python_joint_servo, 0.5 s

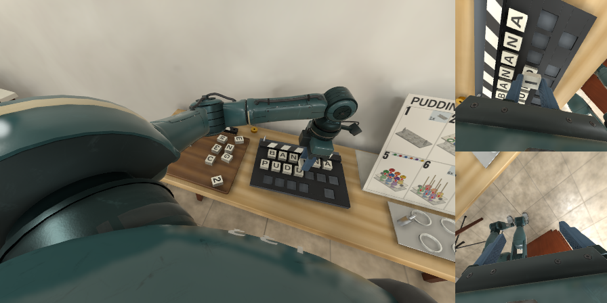R joints 89 78 -66 132 -75 106 -124, 307 -300 246, 0 1 -100, 0 -100 -1, 110. L joints 64 26 -65 86 65 -102 -4, 507 132 80, -1 3 -100, -82 -57 -1, 33. Torso joints 432. Base. Head 45 47. Camera 86 56 509, 48 48 -74, 70 -71 0
right.servo_j([1.551, 1.364, -1.161, 2.308, -1.301, 1.854, -2.158])
right.gripper.move(0.110)
left.servo_j([1.121, 0.454, -1.126, 1.494, 1.131, -1.784, -0.063])
left.gripper.move(0.033)
torso.move(0.432)
base.move(0.000, 0.000, 0.000)
head.move(0.782, 0.826)

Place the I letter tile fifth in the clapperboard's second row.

right.servo_j([1.551, 1.365, -1.160, 2.307, -1.300, 1.854, -2.160])
left.servo_j([1.125, 0.351, -1.167, 1.341, 1.089, -1.708, -0.187])
left.gripper.move(0.028)
